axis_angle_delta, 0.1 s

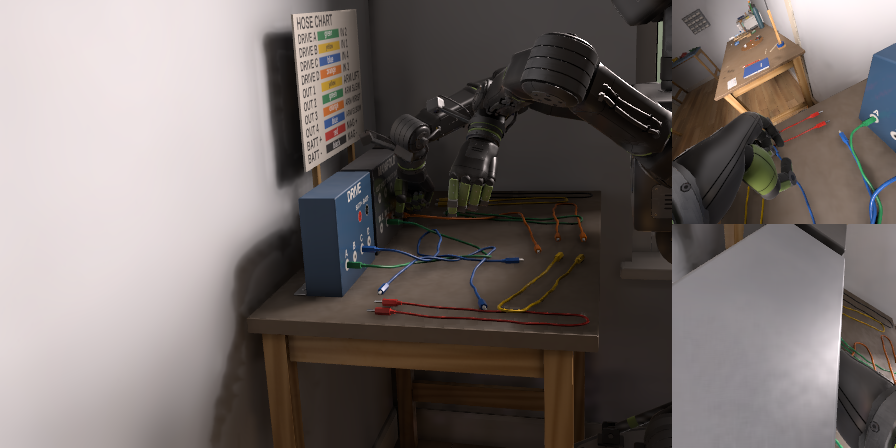R 577 -41 40, 19 17 -97, -5 -98 -18, 1, tips 16 35 106, 19 56 108, 7 45 63, -10 42 56, -22 42 51. L 398 283 137, 24 0 -97, 1 -100 0, 9, tips 18 -30 107, 18 -64 108, 7 -43 74, -10 -40 66, -21 -39 59. Base. Camera 142 1651 504, 32 -91 -26, -95 -31 -7

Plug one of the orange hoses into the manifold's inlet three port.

right position: 0.6 0.0 0.0; rotation: 0.41 -0.90 -0.13 0.2; gripper: 0.0; thumb: 0.3 1.2 -0.7; index: 0.3 -1.4 -0.9; middle: 0.0 -0.1 0.0; ring: 0.0 0.0 0.0; little: 0.0 0.0 0.0
left position: 0.1 0.0 0.0; gripper: 0.9; thumb: -0.1 0.1 -0.1; index: 0.0 0.0 0.0; middle: 0.0 -0.1 -0.1; ring: 0.0 0.0 0.0; little: 0.1 0.0 0.0
base: 0.0 0.0 0.0
